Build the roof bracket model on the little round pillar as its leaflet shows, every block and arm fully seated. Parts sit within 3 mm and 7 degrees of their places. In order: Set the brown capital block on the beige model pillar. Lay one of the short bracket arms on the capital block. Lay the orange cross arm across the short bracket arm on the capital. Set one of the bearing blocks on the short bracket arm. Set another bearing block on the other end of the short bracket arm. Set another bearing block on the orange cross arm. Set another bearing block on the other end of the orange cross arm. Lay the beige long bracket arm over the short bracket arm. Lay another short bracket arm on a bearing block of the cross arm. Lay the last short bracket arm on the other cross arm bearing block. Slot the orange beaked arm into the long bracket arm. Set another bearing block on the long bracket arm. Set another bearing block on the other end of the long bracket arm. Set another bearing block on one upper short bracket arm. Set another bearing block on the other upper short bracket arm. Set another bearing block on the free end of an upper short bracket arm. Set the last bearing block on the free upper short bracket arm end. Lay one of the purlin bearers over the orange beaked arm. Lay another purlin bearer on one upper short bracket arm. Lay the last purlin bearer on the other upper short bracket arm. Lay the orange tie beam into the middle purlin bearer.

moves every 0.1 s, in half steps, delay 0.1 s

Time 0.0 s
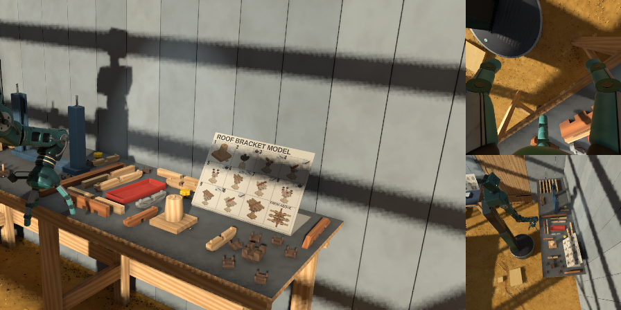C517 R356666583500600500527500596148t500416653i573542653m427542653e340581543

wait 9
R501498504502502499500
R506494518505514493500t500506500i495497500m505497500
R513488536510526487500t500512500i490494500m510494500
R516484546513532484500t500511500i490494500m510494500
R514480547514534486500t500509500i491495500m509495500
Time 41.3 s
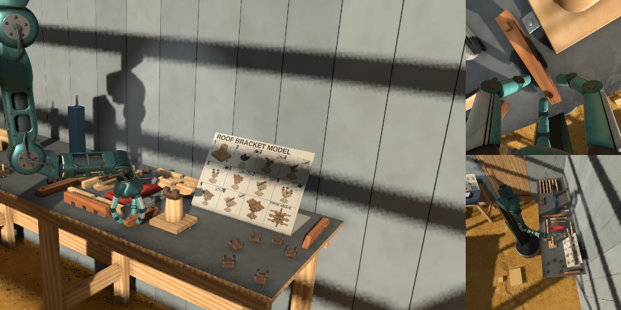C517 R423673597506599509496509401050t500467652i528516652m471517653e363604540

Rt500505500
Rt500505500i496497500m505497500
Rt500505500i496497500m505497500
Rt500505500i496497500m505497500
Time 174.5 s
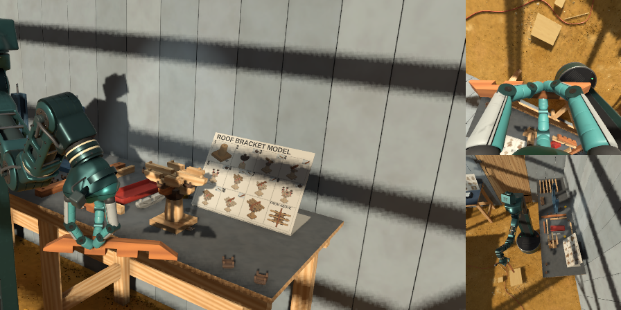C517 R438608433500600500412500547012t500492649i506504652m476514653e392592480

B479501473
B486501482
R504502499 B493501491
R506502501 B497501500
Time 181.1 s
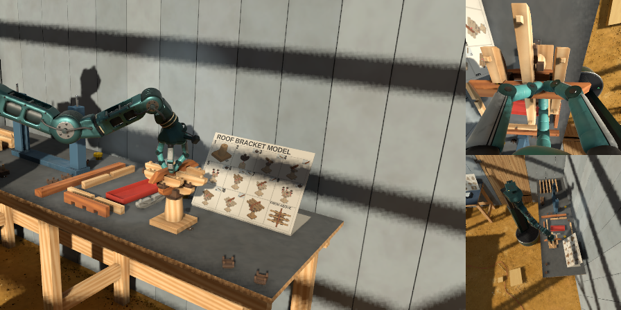C517 R457626596500600505413503452012t500492649i506504652m476514653e380592579

R500506500
R500506500
hold
hold
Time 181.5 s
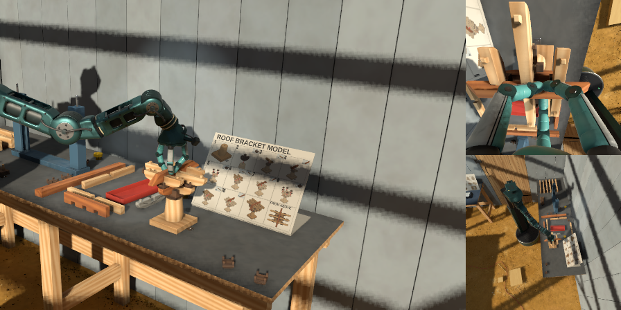C517 R457628596500600505413503452012t500492648i506504652m476514653e380593579

hold
R500504500
R500508500
R500510500
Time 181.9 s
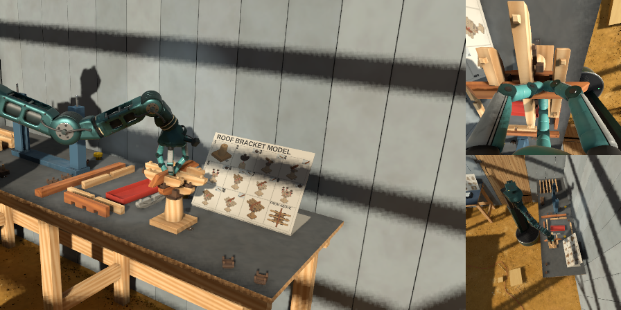C517 R457628596500600506413503452012t500492649i506504652m476514653e380593578

R500508500
hold
hold
hold
Rt500502502i502501501m495503500
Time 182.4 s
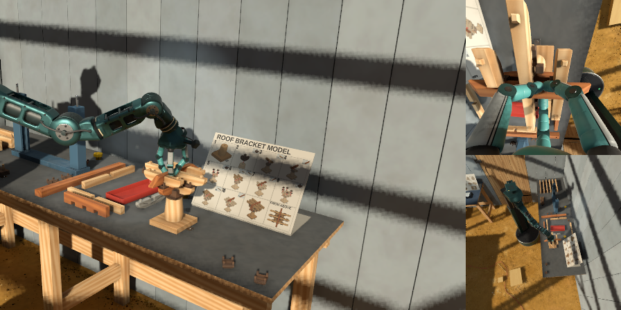C517 R457630596500600505413503452012t500492649i506503652m476514653e379593579

Rt500504501i503502502m496502500
Rt500504501i504502502m496502499
Rt500498502i502501501m496502499
Rt500495504i499500500m498501500
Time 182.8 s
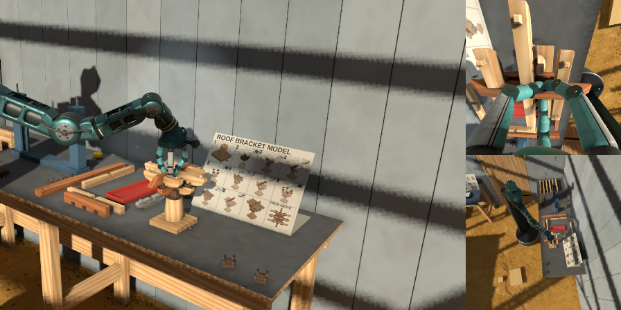C517 R457630596500600505413503452015t500493651i508505653m472516653e379593579

Rt500492504i499499499
Rt500493503i498499499m501500501
Rt500498500i498499499
Rt500502497
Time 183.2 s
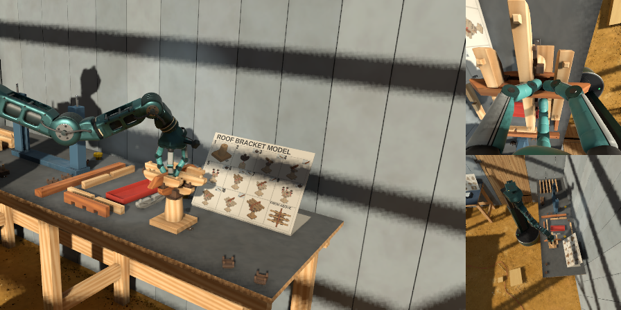C517 R457630596500600505413503451020t500487654i507504652m470517653e379593579

Rt500503497i501500500
Rt500503498i502501501
Ri503502501
Rt500501501i504502502
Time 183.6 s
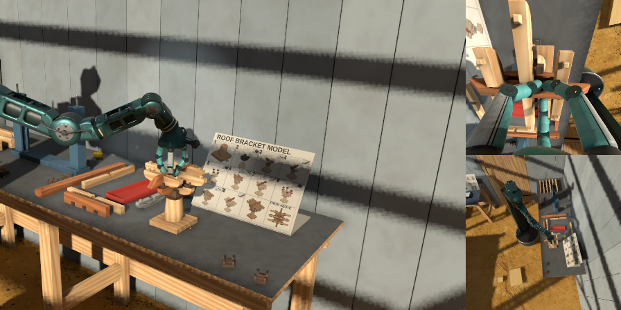C517 R457630596500600505413503451018t500489652i507504652m471517654e379594579

R502496499
R502490499
R502476499i501501501
R502462499i499500500
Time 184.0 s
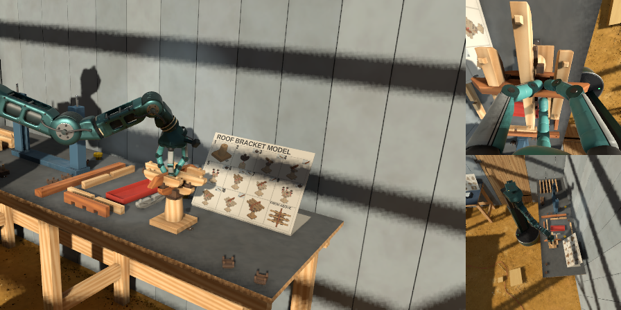C517 R457629596500600505413502451019t500490653i509505653m471517654e380593578

R502450499i498499499m499500499
R499450498
R500466500m499501499
hold
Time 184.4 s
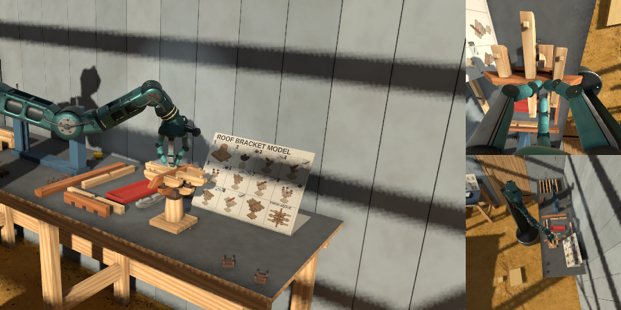C517 R457619596500600506413503452019t500490653i508505653m471517653e381589578

hold
hold
R475496530497488500500t500489500i510506500m512493500
R449492561497476500500t500484500i515509500m507496500
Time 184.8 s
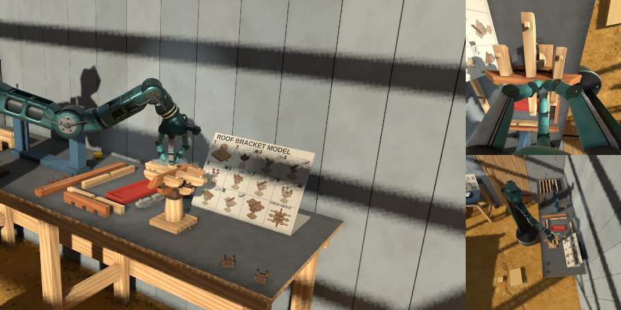C517 R457619596500600505413503451019t500490653i508505653m471517652e382588579

R431492583497466500500t500480500i518511500m500500499
R426494584497464500500t500483500i516509500m492505500
R423498584498462501500
R421502580498462501500
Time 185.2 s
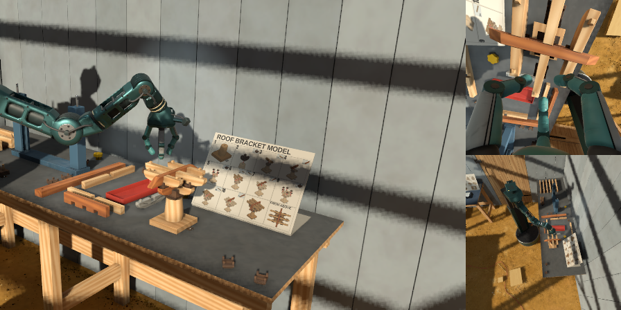C517 R443617612500600503426502432048t500467653i527516653m472516652e377595586

R417506579498462501500m498501500
R416512574497460500500
R413520571497460500500
R414526565497462500500
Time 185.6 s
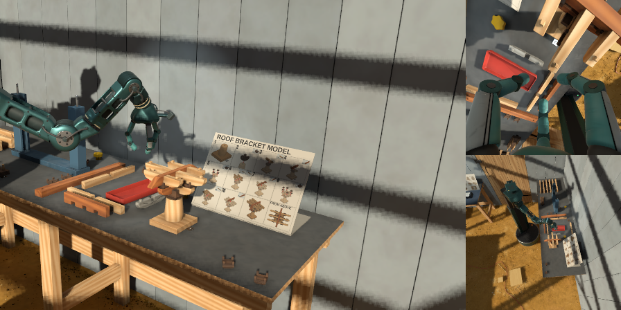C517 R427619628500600501448501415055t500464653i531518653m469518653e371603594

R413532561498462501500
R414534555498460501500
R413538554498460501500
R411540552498462501500
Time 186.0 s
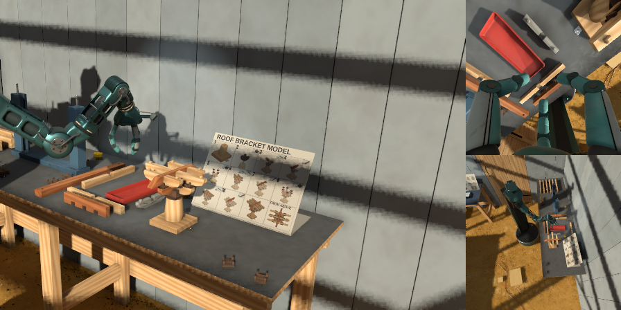C517 R409625640501600500473500404055t500464653i531518653m469518653e362611601

R412540550500462500500
R412540547501462502500
R411540545501460502500
R411540542498462501500
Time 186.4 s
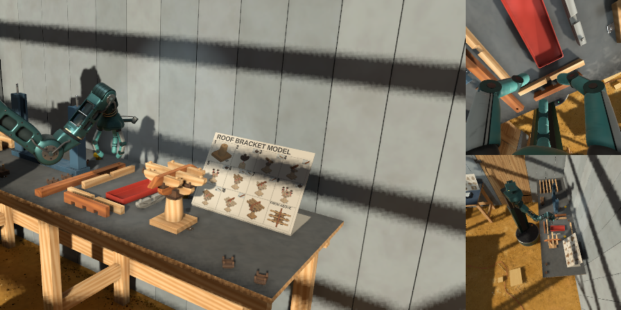C517 R391633651501600500500500400055t500464653i531518653m469518653e352619605

R413540541498462501500
R413540541501462502500
R413538538501460502500
R412536537501460502500
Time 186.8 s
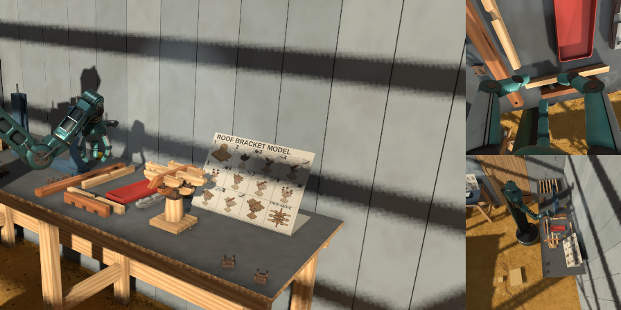C517 R373642659501600500527500404055t500464653i531518653m469518653e341625607

R413534535500462500500
R413534535500462500500
R413532535501462502500
R412532534500462503500
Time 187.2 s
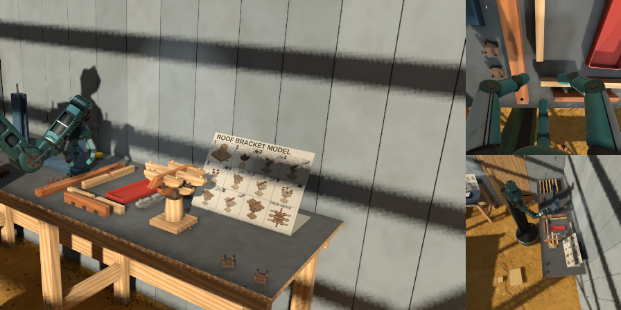C517 R355649667502600500553499415055t500464653i531518653m469518653e332629609

R412530534500460503500
R412530534500460500500
R413532535500462500500
R415536534501464502500
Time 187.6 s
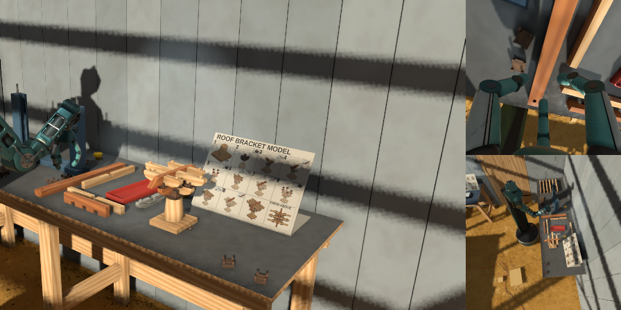C517 R337655674501600500574499433055t500464653i531518653m469518653e324631611

R434542527501470502500
R457544516501480502500
R479530506
hold
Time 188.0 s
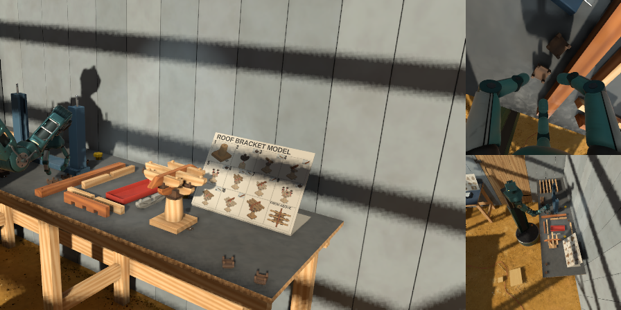C517 R325663679501600500585499448055t500464653i531518653m469518653e318632613

hold
R502498499500500500500
hold
R501502502
R501516504500502500500
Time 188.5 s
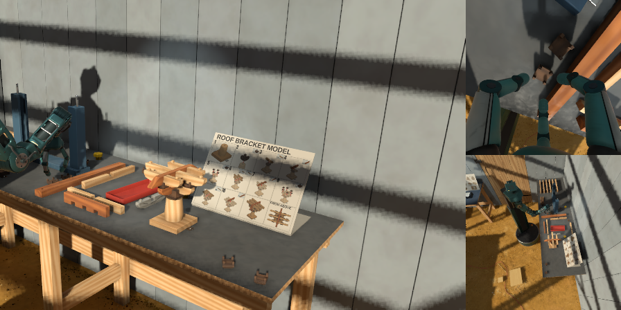C517 R325664678500600500585500448055t500464653i531518653m469518653e318632613

R501532504500504500500
R501542504500504500500
R500542503500504500500
R501538502
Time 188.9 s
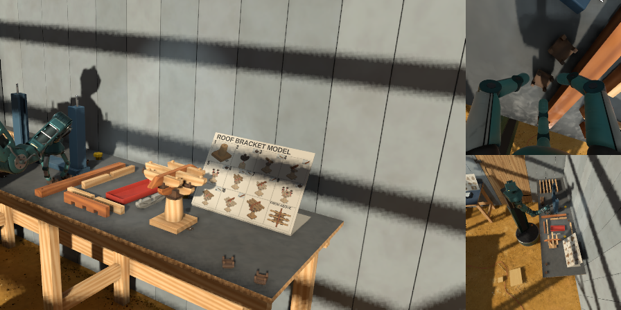C517 R325670679500600500584500446055t500464653i531518653m469518653e317632612

R500532500
R500518500
hold
R500500500
